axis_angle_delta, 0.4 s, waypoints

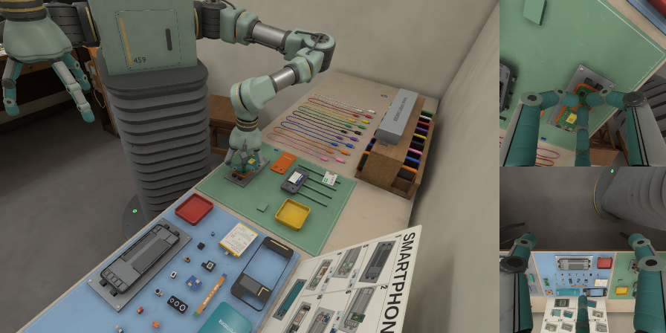R 390 -229 314, 0 0 -100, 0 100 0, 142, tips 0 -82 147, 71 41 147, -71 41 147. L 428 163 42, 0 0 -100, 1 -100 0, 13, tips 0 15 133, 13 -8 133, -12 -7 133. Base. Camera 981 -130 584, -66 38 -65, 45 89 6

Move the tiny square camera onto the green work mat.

right position: 0.0 0.0 0.0; rotation: -0.37 -0.82 -0.43 0.1
left position: 0.0 0.0 -1.8; rotation: 0.57 0.60 0.56 0.1; gripper: 1.3; thumb: 0.0 0.0 0.0; index: 0.0 0.0 0.0; middle: 0.0 0.0 0.0
base: 0.0 0.0 0.0
